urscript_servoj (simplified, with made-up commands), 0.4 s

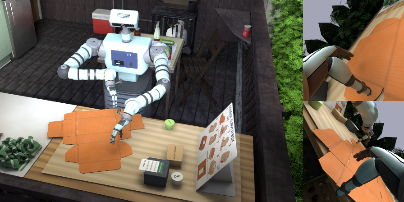R joints 78 39 -77 131 51 -101 117, 423 22 59, 28 12 -95, 86 40 31, 81, tips 13 -11 103, 18 89 104, 3 90 105. L joints 77 36 -58 57 61 -46 42, 748 134 61, 30 -8 -95, -92 26 -31, 81, tips 13 10 103, 18 -89 104, 3 -90 105. Torso joints 244. Base. Camera 2070 556 1263, -81 -15 -56, -20 98 4
right: servoj([1.3598, 0.6732, -1.3398, 2.2796, 0.8960, -1.7628, 2.0416])
right: rq_move(0)
right: set_thumb([0.013, -0.011, 0.103])
right: set_index([0.018, 0.089, 0.104])
right: set_middle([0.003, 0.090, 0.105])
left: servoj([1.3449, 0.6215, -1.0069, 0.9920, 1.0732, -0.7954, 0.7279])
left: rq_move(0)
left: set_thumb([0.013, 0.010, 0.103])
left: set_index([0.018, -0.089, 0.104])
left: set_middle([0.003, -0.090, 0.105])
set_torso([0.244])
set_base([0.000, 0.000, 0.0000])

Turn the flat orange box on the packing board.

right: servoj([1.3558, 0.7122, -1.3329, 2.2851, 0.8863, -1.7211, 2.0111])
left: servoj([1.3416, 0.6261, -1.0065, 0.9983, 1.0725, -0.7959, 0.7293])
left: set_thumb([0.013, 0.011, 0.103])
set_base([0.000, 0.000, -0.0003])
